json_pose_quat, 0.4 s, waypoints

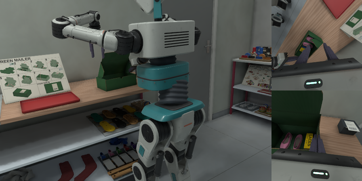R 508 -92 959, 86 -3 -51, -6 -100 -4, 2. L 490 172 1100, 28 -14 -95, 70 71 11, 60. Base. Camera -816 770 1253, 80 -54 -28, -57 -82 -6
{"right": {"position": [0.508, -0.092, 0.959], "rotation": [0.001, -0.868, 0.037, -0.495], "gripper": 0.002}, "left": {"position": [0.490, 0.172, 1.100], "rotation": [0.158, 0.383, 0.910, -0.008], "gripper": 0.060}, "base": [0.000, 0.000, 0.000]}

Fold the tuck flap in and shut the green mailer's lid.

{"right": {"position": [0.508, -0.093, 0.957], "rotation": [-0.002, -0.871, 0.041, -0.489], "gripper": 0.000}, "left": {"position": [0.541, 0.153, 1.126], "rotation": [0.046, 0.621, 0.783, -0.002], "gripper": 0.080}}
